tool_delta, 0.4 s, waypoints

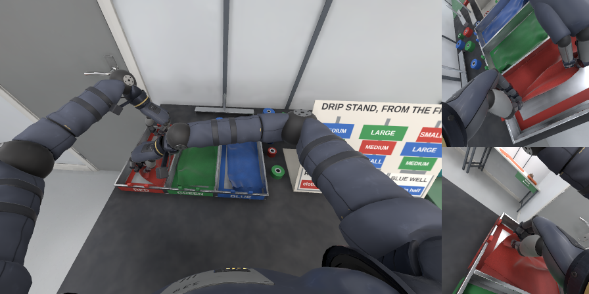R -256 457 278, -24 97 2, -97 -24 6, 0, tips 16 51 122, 21 65 124, 4 58 127, -13 56 121, -28 59 109. L -254 452 448, -23 97 1, -97 -23 7, 0, tips 15 -32 122, 18 -41 122, 5 -43 124, -13 -47 121, -28 -49 110. Base. Head -8 50. Camera 503, 0 77 64, 100 0 0

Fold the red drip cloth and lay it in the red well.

R500511514493500500500t501512494i500497499m500490496r500502500l500500500 L501514518493500500500t501491497i501505497m499502498r500500500l500499500 B500500500
